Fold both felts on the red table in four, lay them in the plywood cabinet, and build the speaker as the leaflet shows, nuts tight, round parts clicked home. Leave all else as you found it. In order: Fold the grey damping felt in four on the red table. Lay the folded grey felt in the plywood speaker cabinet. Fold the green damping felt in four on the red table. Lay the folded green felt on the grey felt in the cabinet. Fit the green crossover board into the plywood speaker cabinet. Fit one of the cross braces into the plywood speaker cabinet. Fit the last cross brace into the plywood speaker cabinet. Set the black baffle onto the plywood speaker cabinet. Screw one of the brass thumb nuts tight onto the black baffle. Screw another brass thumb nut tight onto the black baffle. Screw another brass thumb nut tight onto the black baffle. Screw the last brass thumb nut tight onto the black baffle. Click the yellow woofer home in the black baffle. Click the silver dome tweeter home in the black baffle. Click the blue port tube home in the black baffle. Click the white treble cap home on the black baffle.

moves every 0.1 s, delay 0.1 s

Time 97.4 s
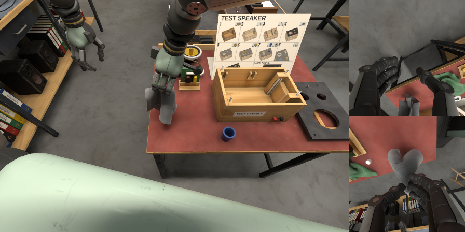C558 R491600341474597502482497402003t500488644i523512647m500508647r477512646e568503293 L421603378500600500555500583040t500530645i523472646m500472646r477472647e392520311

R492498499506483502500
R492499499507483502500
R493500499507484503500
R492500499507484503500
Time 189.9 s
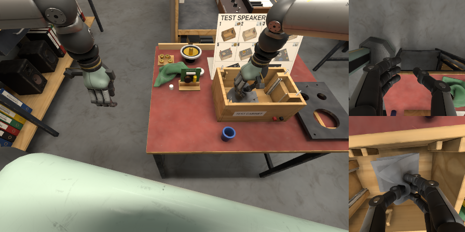C558 R575628358500600500400500500007t500488644i523502646m500513647r477503645e601527293 L441613339500600500506500600026t500523645i523479647m500479647r477479647e380526303

R510508499
R510509498
R510509498
R510509499e505514501
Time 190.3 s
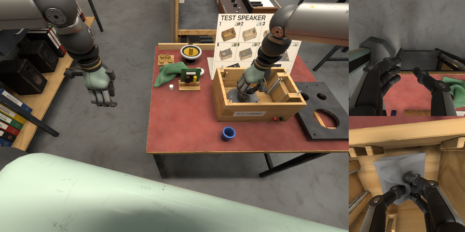C558 R580632358500600500400500500007t500488644i523502646m500513647r477503645e603529293 L441613339500600500506500600026t500523645i523479647m500479647r477479647e380526303

R509509499
R510509499
R509509500
R509509499
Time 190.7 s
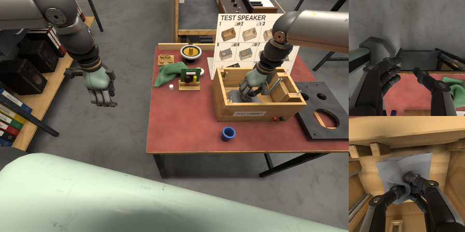C558 R584636358500600500400500500007t500488644i523502646m500513647r477503645e605533293 L441613339500600500506500600026t500523645i523479647m500479647r477479647e380526303

R509509499
R507507499
R505505499
R503502499
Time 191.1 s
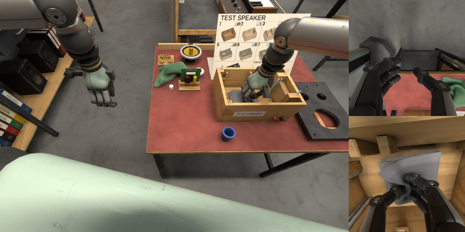C558 R587640358500600500400500500007t500488644i523502646m500513647r477503645e606536293 L441613339500600500506500600026t500523645i523479647m500479647r477479647e380526303

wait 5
R500499499
hold
hold
R501501499498500500500
